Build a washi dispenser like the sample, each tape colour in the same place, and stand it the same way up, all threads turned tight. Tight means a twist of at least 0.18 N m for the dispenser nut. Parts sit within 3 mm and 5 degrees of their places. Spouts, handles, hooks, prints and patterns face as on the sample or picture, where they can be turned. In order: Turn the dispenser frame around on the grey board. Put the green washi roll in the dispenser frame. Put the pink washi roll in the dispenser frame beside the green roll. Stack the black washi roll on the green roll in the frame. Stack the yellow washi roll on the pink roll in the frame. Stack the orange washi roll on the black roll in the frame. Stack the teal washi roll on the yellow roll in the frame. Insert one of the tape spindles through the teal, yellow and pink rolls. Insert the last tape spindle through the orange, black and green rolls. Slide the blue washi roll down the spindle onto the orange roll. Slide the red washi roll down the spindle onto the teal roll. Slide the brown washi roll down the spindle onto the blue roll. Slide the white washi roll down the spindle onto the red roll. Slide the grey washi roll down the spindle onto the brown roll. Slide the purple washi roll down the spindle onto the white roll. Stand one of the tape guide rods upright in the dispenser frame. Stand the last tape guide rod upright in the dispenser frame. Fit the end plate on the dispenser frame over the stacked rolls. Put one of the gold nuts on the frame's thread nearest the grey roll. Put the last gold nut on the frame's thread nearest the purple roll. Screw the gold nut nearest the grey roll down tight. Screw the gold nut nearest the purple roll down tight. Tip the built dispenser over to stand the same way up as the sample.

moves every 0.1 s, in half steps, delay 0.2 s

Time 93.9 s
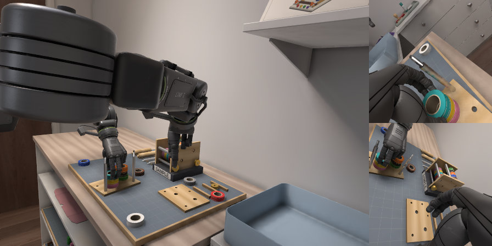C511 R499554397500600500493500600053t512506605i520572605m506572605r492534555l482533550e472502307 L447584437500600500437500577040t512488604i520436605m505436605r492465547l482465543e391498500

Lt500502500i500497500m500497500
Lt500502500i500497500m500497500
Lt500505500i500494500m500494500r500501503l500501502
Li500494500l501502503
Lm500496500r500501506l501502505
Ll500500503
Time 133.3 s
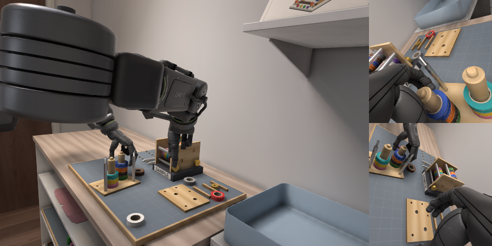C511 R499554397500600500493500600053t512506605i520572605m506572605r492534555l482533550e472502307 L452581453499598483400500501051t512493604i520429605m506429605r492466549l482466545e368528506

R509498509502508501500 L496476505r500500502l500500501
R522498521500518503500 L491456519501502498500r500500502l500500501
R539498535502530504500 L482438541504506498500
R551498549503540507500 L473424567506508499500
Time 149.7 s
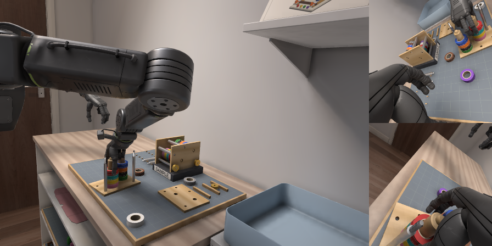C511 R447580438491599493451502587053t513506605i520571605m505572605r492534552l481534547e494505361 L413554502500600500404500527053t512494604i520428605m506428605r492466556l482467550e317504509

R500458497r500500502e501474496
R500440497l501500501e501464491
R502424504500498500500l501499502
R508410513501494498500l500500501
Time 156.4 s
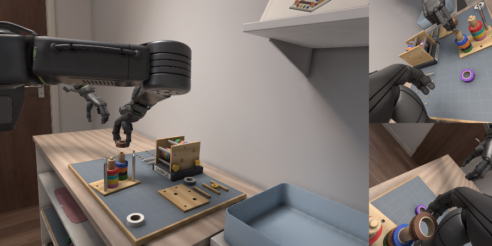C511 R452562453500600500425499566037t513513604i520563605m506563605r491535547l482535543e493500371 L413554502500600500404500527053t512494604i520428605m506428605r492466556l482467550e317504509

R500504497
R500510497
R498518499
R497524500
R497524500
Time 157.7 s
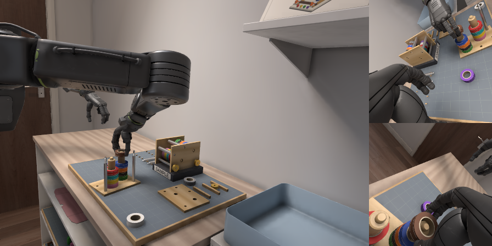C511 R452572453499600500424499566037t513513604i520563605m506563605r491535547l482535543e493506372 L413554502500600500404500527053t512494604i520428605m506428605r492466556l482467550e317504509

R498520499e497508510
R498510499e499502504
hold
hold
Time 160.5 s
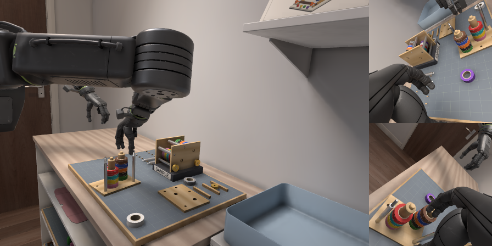C511 R461562429500600501439499579053t513506605i520572606m506572605r491534555l482533550e490500337 L413554502500600500404500527053t512494604i520428605m506428605r492466556l482467550e317504509

R547580378497530500500
R544588381497528500500
R543590386498528499500
R538582397498524499500
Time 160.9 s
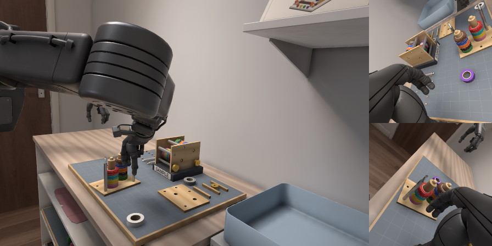C511 R469571409500600501453499588053t513506605i520572606m506572605r491534555l482533550e480503317 L413554502500600500404500527053t512494604i520428605m506428605r492466556l482467550e317504509

R531566416498520499500
R521546441
hold
hold
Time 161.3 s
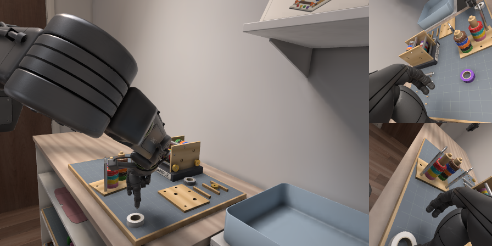C511 R475584393500600500465500594053t513506605i520572606m506572605r491534555l482533550e473504308 L413554502500600500404500527053t512494604i520428605m506428605r492466556l482467550e317504509

R501502496500502500500
hold
hold
R498508499
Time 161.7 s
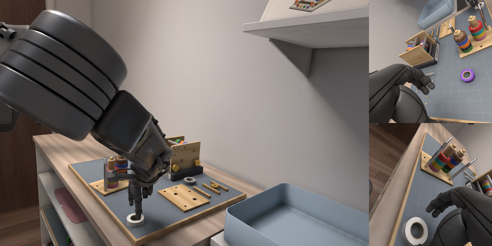C511 R476586390500600500467500594053t513506605i520572606m506572605r491534555l482533550e473504308 L413554502500600500404500527053t512494604i520428605m506428605r492466556l482467550e317504509

R497518500
R497532500
R497540500
R497536500
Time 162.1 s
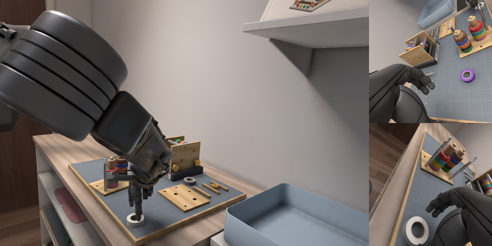C511 R476588390500600500467500594053t513506605i520572606m506572605r491534555l482533550e474505309 L413554502500600500404500527053t512494604i520428605m506428605r492466556l482467550e317504509

R497524500
R498512499
hold
hold
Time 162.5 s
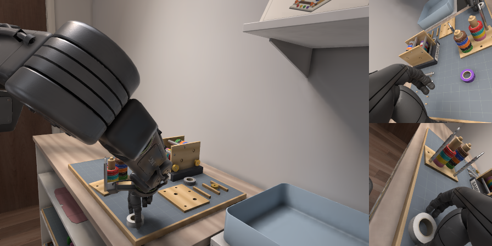C511 R476593391500600500467500594053t513506605i520572606m506572605r491534555l482533550e475506311 L413554502500600500404500527053t512494604i520428605m506428605r492466556l482467550e317504509

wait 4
R499500502
hold
hold
R497498500
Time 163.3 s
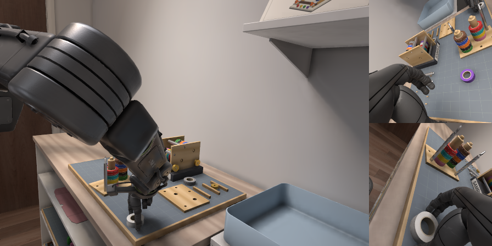C511 R476594391500600500467500594053t513506605i520572606m506572605r491534555l482533550e476506311 L413554502500600500404500527053t512494604i520428605m506428605r492466556l482467550e317504509

hold
hold
Rt500503500i500498500m500497500
Rt500505500i500496500m500495500
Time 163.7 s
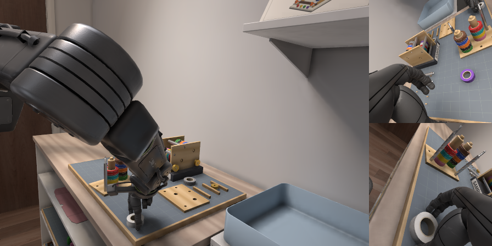C511 R476594391500600500467500594053t513506605i520572606m506572605r491534555l482533550e476506311 L413554502500600500404500527053t512494604i520428605m506428605r492466556l482467550e317504509

Ri500496500m500495500
Rt500505500i500495500m500495500
Rt500504500i500495500m500495500
Rt500504500i500495500m500495500
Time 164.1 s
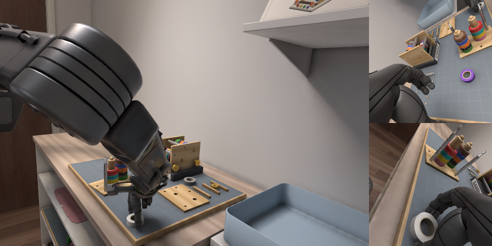C511 R476594391500600500467500594043t513511605i520567606m506566605r491534555l482533550e476506311 L413554502500600500404500527053t512494604i520428605m506428605r492466556l482467550e317504509

Rt500499500i500494500m500499500
Rt500504500i500498500m500499500
Rt500509499i499498499m500497499r500500498l500500499
Rt501513498i499497499m500496499l501500498
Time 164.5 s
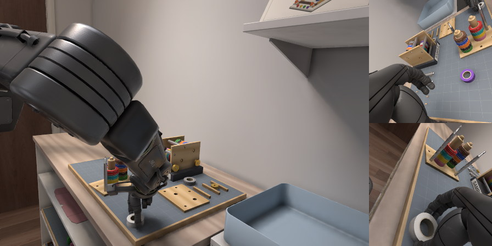C511 R476594391500600500467500594040t513511605i520563606m506564605r491534555l482533550e476506311 L413554502500600500404500527053t512494604i520428605m506428605r492466556l482467550e317504509

R498498499t501509499i499497499r500500498
R497490500t501509499i500494500m500495499r500500498l501501498
R495478504i500494499r500500498l501500498
R486460519501494498500t500509499r500500498l500500498
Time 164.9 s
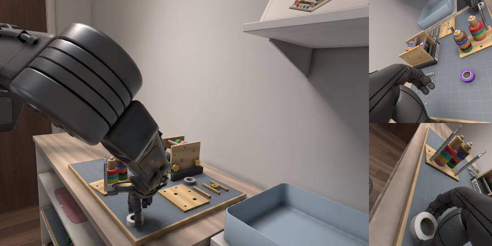C511 R476593391500600500467500594038t513513604i520564605m506564605r492534553l482533548e476506311 L413554502500600500404500527053t512494604i520428605m506428605r492466556l482467550e317504509

R473442540500488500500t500510499r500500498l500500498
R460428562500480500500m499495499r500500498l500500498
R448420578500474500500r500500498
R442416587500470500500t501511499r500501498l500501498
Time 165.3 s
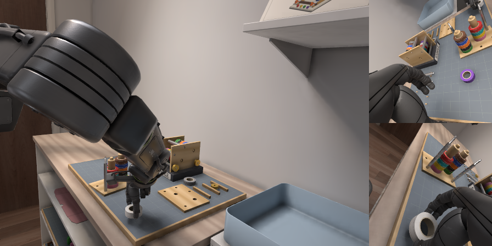C511 R473586396500600500462500593038t513513605i521564605m505563605r492534550l482533545e476505312 L413554502500600500404500527053t512494604i520428605m506428605r492466556l482467550e317504509

R440416590500470500500t501512498r500501498e551488576
R440416590500470500500i499494499m500494498e553482588
R440416590500470500500r500501499l500501499e552478599
R439418591500468500500t501512498r500501499e549476610
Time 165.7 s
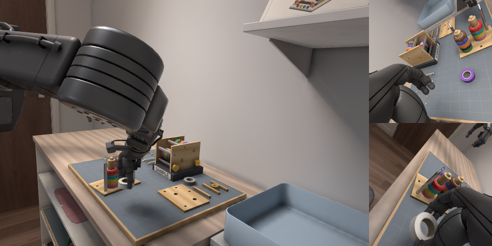C511 R464573410500600500448500585037t513513605i520564605m505563605r492535548l482534544e484504322 L413554502500600500404500527053t512494604i520428605m506428605r492466556l482467550e317504509

R436424595500468500500e546474620
R435438596500468500500t501513498e539474627
R437458593502470501500e528482632
R449492577502474501500
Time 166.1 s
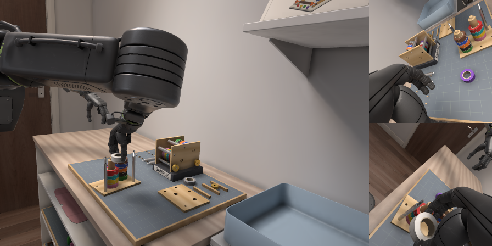C511 R455561426501600499434501575037t513513604i520564605m505563605r492536547l482535543e491500341 L413554502500600500404500527053t512494604i520428605m506428605r492466556l482467550e317504509

R460520555502482501500
R475528531
hold
R496508502501498498500
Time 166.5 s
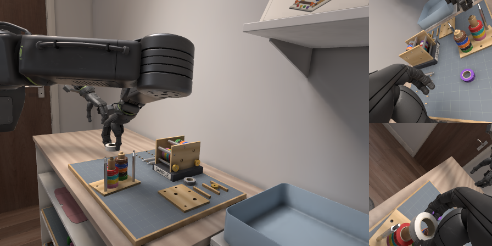C511 R448561436500600499425501566037t513513604i520564605m505563605r492536547l482535543e494500356 L413554502500600500404500527053t512494604i520428605m506428605r492466556l482467550e317504509

hold
hold
hold
hold
R498504499
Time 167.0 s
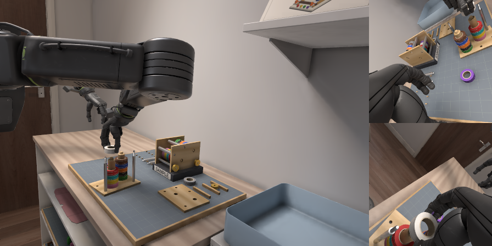C511 R447562437501600500425501566037t513513604i520564605m505563605r492536547l482535543e494500357 L413554502500600500404500527053t512494604i520428605m506428605r492466556l482467550e317504509

R498508499
R498518499
R500524500
R498526499
R498524499
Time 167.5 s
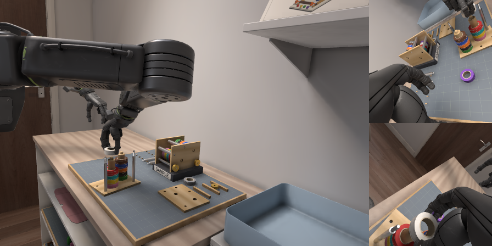C511 R447565437501600500425501566037t513513604i520564605m505563605r492536547l482535543e494502358 L413554502500600500404500527053t512494604i520428605m506428605r492466556l482467550e317504509

R500522497
R500522497
R500526497
R498534499
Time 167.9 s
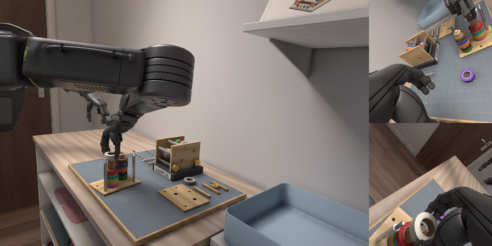C511 R447568437501600500425501566037t513513604i520564605m505563605r492536547l482535543e494504358 L413554502500600500404500527053t512494604i520428605m506428605r492466556l482467550e317504509

R498538499
R498538499e500516507
R498530499e500510507
R500520497e499506509
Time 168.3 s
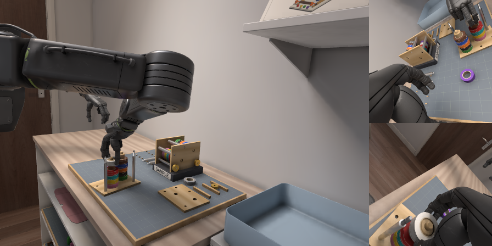C511 R447574437501600500425501566037t513513604i520564605m505563605r492536547l482535543e494506359 L413554502500600500404500527053t512494604i520428605m506428605r492466556l482467550e317504509

R500510497
hold
hold
hold
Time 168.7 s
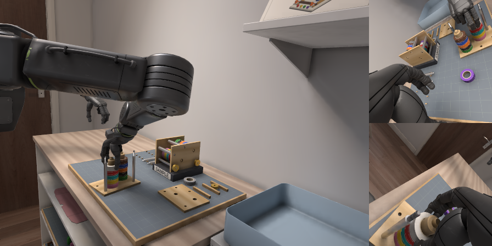C511 R447577437501600500425501566038t513513605i520564605m505563605r492536547l482535543e494507360 L413554502500600500404500527053t512494604i520428605m506428605r492466556l482467550e317504509

Rt501507500i499497500m500497500
Rt500499500i500499500m500499500
Ri500501500m500501500
Rt500499500i500502500m500502500
Rt500499500i500503500m500503500
Rt500498500i500503500m500503500
Rt500495500i500506500m500507500r500500501l500499503
Rt500496500r500498505
Rl500498505
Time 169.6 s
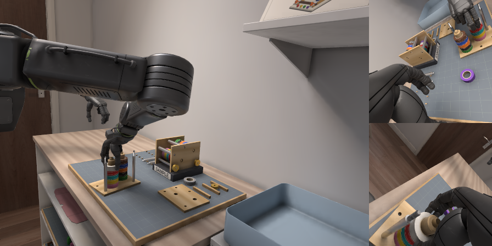C511 R447577437501600500425501566045t513510605i520567605m505567605r492536547l482535543e493507360 L413554502500600500404500527053t512494604i520428605m506428605r492466556l482467550e317504509

Rr500499503
R501492498r500500502l500500502
R503478500r500500502l501500501
R513458502500506503500l501500501
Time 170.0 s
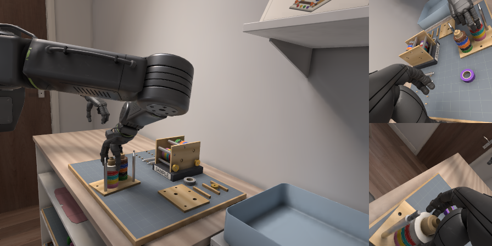C511 R447577437501600500425501566053t513507605i520572605m505572605r492534552l482533548e494507360 L413554502500600500404500527053t512494604i520428605m506428605r492466556l482467550e317504509

R533438506499516504500r500500502
R556422511499526504500l500500501
R577410516498536506500l500500501
R591412521497542508500r500500501e499460467 Le502500501
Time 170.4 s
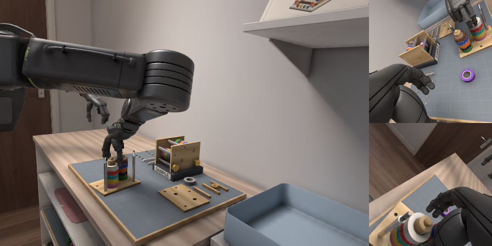C511 R450570438500600500428500569053t513506605i520572605m505572605r492534554l482533549e494504357 L413554502500600500404500527053t512494604i520428605m506428605r492466556l482467550e317504509

R600422523497546508500
R606440525497548508500
R607464523499548509500
R608482524499548509500
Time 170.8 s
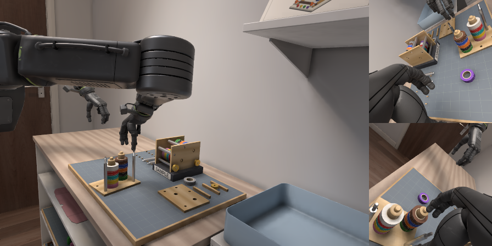C511 R464557441495600499445499584053t513506605i520572605m505572605r492534555l482533550e493498352 L413554502500600500404500527053t512494604i520428605m506428605r492466556l482467550e317504509

R608494524499548509500
R608498524497550508500e501494513
R606500525498550506500
R606510525498550506500
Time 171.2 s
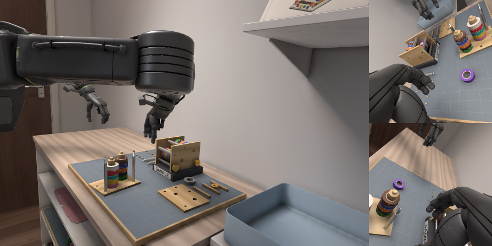C511 R482554446490599499469497595053t513506605i520572605m505572605r492534555l482533550e493498352 L413554502500600500404500527053t512494604i520428605m506428605r492466556l482467550e317504509

R606526525498550506500
R604552524498548506500
R600576523498546506500
R582596520496538505500
